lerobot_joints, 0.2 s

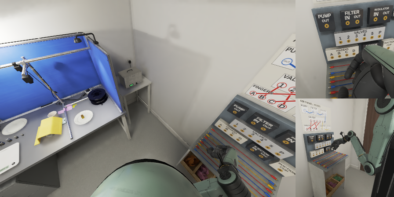R joints 79 -1 134 30 -88 27, 319 -396 1028, 63 11 -77, 17 -99 0, 11, tips 22 35 129, 24 78 131, 8 52 89, -14 48 80. Torso joints 678. Base. Head -2 45. Camera 114 -2 1660, 70 -2 -71, -3 -100 0
{"j1.pos": 79.4, "j2.pos": -0.8, "j3.pos": 134.2, "j4.pos": 30.3, "j5.pos": -88.5, "j6.pos": 26.5, "grip.pos": 9, "thumb_x.pos": 22.3, "thumb_y.pos": 35.2, "thumb_z.pos": 128.8, "index_x.pos": 23.7, "index_y.pos": 77.8, "index_z.pos": 130.7, "middle_x.pos": 7.8, "middle_y.pos": 52.5, "middle_z.pos": 89.3, "ring_x.pos": -13.5, "ring_y.pos": 48.4, "ring_z.pos": 80.0, "t1.pos": 677.6, "forward.pos": 0.0, "left.pos": 0.0, "turn_left.pos": 0.0, "pan.pos": -1.7, "tilt.pos": 45.2}

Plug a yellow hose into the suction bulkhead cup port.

{"j1.pos": 79.9, "j2.pos": -0.8, "j3.pos": 134.3, "j4.pos": 30.8, "j5.pos": -88.6, "j6.pos": 26.3, "grip.pos": 9, "thumb_x.pos": 22.3, "thumb_y.pos": 35.1, "thumb_z.pos": 128.8, "index_x.pos": 23.7, "index_y.pos": 78.0, "index_z.pos": 130.8, "middle_x.pos": 7.8, "middle_y.pos": 52.6, "middle_z.pos": 88.8, "ring_x.pos": -13.5, "ring_y.pos": 48.4, "ring_z.pos": 79.3, "t1.pos": 677.6, "forward.pos": 16.8, "left.pos": 0.0, "turn_left.pos": -0.3, "pan.pos": -1.7, "tilt.pos": 45.2}
